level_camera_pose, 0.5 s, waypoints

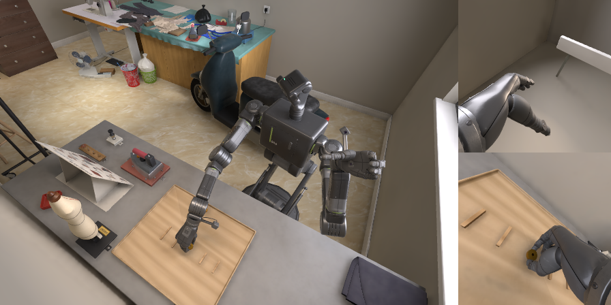R -146 1065 380, 0 100 0, -53 0 -85, 10, tips 15 28 124, 15 63 125, 6 44 70, -10 40 61, -21 40 55. L 315 425 376, -80 -44 -41, -60 58 54, 96, tips 15 12 123, 21 -106 124, 4 -106 125, -13 -107 122, -28 -104 102. Base. Camera 1088, 2 74 67, 100 -3 0
R464766345500600500447500415010t500500500i500500500m500500500r500500500l500500500 L579606344420456459440558554096t500500500i500500500m500500500r500500500l500500500 B500500500

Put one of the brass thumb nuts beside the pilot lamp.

R462763347501600500447500416000t502507499i501494498m500500494r500500497l500501497 L579606344420456459440559554096
